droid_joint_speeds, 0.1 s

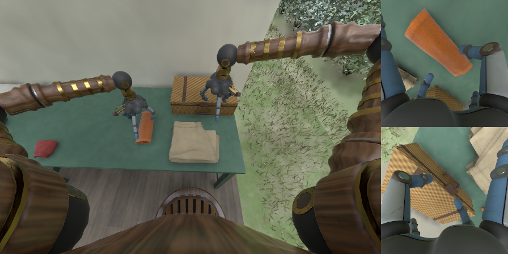R joints 41 107 -103 114 89 -68 -16, 668 -142 1017, 19 -1 -98, 2 100 -1, 84, tips 0 -52 179, 143 0 160, 0 52 179, -146 0 157. L joints 62 88 -103 114 83 -79 -33, 604 316 904, 0 0 -100, -6 100 0, 100, tips 0 59 179, 146 0 157, 0 -60 179, -146 0 157. Torso joints 321. Base. Head 0 56. Camera 108 3 1553, 55 0 -83, 1 -100 0

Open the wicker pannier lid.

[-0.26, -0.02, -0.20, 0.20, -0.69, 0.10, 0.77, 0.57, 0.000, 0.000, 0.000, 0.000, 0.000, 0.000, 0.000, 0.000, 0.000, 0.000, 0.000, 0.000, 0.00, 0.00, 0.00, 0.01, 0.00, 0.00, 0.00, 0.49, 0.000, 0.000, 0.000, 0.000, 0.000, 0.000, 0.000, 0.000, 0.000, 0.000, 0.000, 0.000, -0.003, 0.000, 0.000, 0.00, 0.00, 0.00]
